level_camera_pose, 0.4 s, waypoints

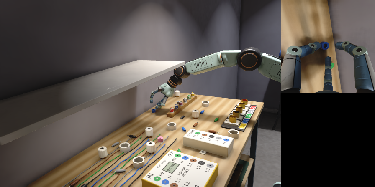R 53 461 1221, -63 77 13, -20 -32 93, 41, tips 0 -29 147, 24 14 147, -25 14 146. Base. Camera 514, -3 30 95, 100 9 0
R513615555437577513480468593041t500500500i500500500m500500500 B500500500

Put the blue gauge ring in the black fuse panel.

R508622557437576514481467593041t500499500
